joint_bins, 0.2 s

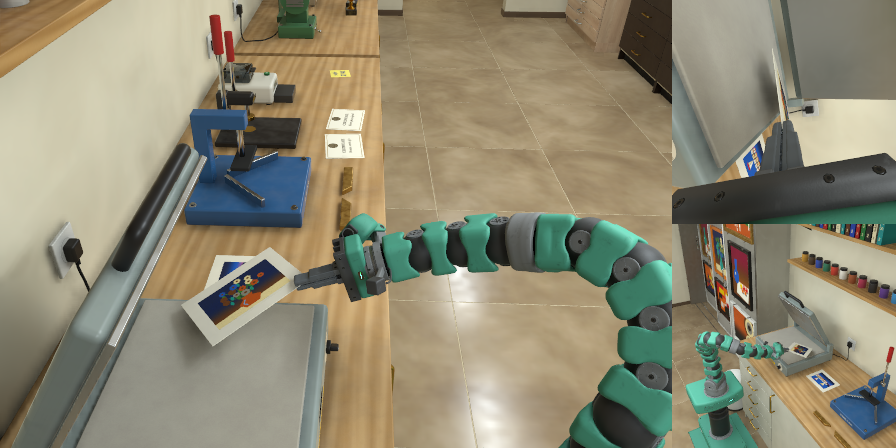R joints -40 -1 15 30 58 13 -15, 298 450 190, -9 95 -29, -4 28 96, 0. Torso joints 110. Camera -496 352 863, 82 4 -57, 5 -100 0

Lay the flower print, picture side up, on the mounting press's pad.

108 125 124 130 135 123 136 0 128
